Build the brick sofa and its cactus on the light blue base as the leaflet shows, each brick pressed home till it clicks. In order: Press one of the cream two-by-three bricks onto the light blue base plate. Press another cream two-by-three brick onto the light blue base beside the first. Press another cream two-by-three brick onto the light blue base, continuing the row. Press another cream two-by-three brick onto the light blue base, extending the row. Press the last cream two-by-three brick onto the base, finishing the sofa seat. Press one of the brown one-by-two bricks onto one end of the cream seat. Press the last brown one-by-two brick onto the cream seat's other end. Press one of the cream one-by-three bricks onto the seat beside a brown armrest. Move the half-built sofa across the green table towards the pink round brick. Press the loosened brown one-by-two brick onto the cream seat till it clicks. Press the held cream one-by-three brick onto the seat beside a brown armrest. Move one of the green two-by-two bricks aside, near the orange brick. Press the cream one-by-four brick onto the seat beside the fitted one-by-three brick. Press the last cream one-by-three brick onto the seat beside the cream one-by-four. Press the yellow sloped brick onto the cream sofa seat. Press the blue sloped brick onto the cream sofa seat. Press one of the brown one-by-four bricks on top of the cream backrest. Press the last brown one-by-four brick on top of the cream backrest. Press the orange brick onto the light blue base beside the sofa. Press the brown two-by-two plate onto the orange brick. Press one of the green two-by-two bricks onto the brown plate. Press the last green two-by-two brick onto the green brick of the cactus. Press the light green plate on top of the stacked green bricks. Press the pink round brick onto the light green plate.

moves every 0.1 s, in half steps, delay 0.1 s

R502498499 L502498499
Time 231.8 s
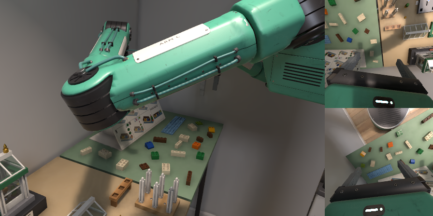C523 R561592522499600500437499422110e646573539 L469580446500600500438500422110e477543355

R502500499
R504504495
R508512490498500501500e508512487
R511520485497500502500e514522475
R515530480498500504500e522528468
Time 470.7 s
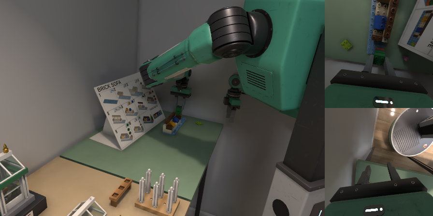C523 R600636549500600500503500400049e683608514 L535640580500600500407500536031e498567497

L500502497
L500502503
L501502504
hold
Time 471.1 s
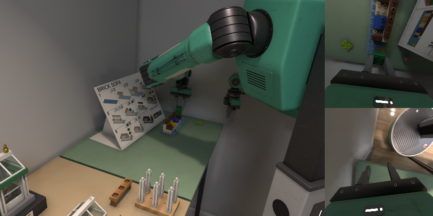C523 R600636549500600500503500400049e683608514 L535640580500600500407500536031e498567497

hold
hold
L500512497
L500520497
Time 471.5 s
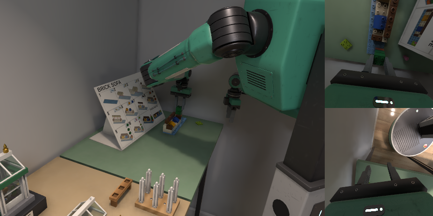C523 R600636549500600500503500400049e683608514 L536640581500600500407500536031e499567497

L499522496
hold
L500510497
L500500497500500500510
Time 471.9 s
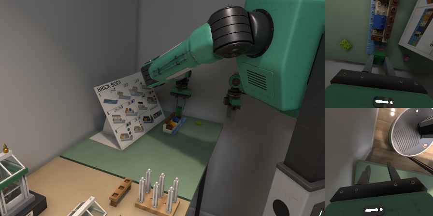C523 R601636549500600500503500400049e683607514 L536640581500600500407500536031e499568497

L500498497500500500507
hold
L500496497
hold
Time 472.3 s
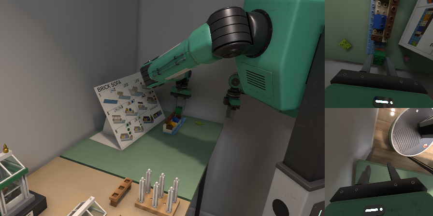C523 R600636549500600500503500400049e683608514 L536641581500600500407500537038e499568497

hold
hold
L500480497
L501460492
L498448470
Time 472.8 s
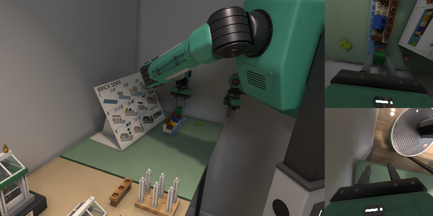C523 R600636549500600500503500400049e683608514 L536639581500600500407500536038e498567497

R497498500500502500500 L497452439500502500496e448486468
R480498509500520500500 L491468406
R454500522500544500500 L489488383500502500500
R418500540502578499500 L489500372500504500500
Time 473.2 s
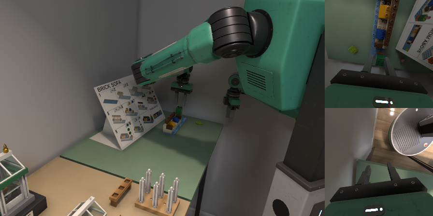C523 R599636550500600500498500400049e680608514 L535630570500600501407499537034e488565490

R391504554502602499500 L487506373
R380512559502612499500 L490518380497502500500
R385522556502608499500 L492530394497502500500
R410528543503586500500 L496532420
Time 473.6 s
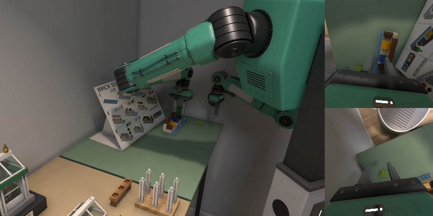C523 R579638561500600499437500423049e653609512 L532632544499600501408499539034e476567471

R443528530503558500500 L499528450
R476518514503528500500 L504516475e495500489
R495506506 L504504492500502500500
hold
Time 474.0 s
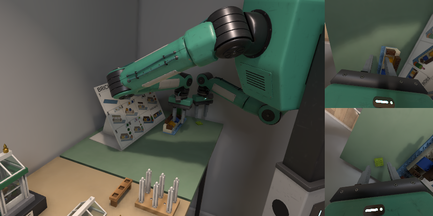C523 R564643568501600499409500459049e636605511 L532638532500600500408500540034e472569462

R502498499501500502500
R502500499
R503514500501500502500
R503528500501500502500
